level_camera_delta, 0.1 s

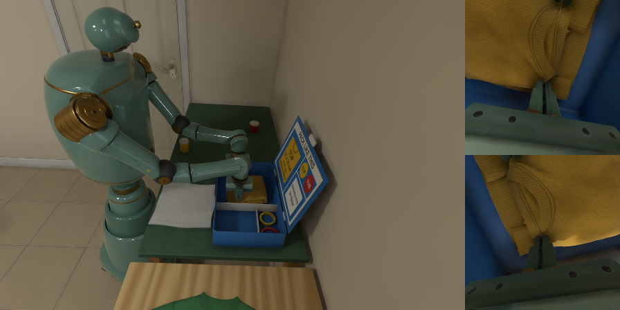R 73 811 776, 4 99 12, 100 -4 -5, 4. L 69 807 913, 5 99 -10, -100 5 -1, 3. Base. Camera 1597, 3 59 80, 100 -5 0

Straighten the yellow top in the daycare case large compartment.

R500499500500500500502 L500499500500500500501
